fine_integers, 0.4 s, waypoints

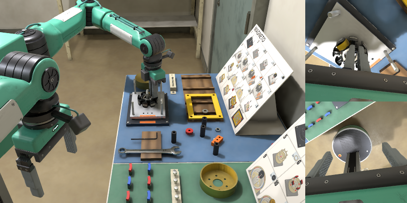R 404 -130 284, 0 0 -100, 0 -100 0, 110. L 396 499 65, 0 0 -100, 74 -67 0, 7. Base. Camera 730 -471 731, -27 78 -57, 95 31 -2
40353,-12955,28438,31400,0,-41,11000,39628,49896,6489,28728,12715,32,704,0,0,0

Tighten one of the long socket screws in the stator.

40347,-13020,28433,31411,-1,-24,11000,39719,49538,6558,31391,-1984,90,0,12,-57,-2
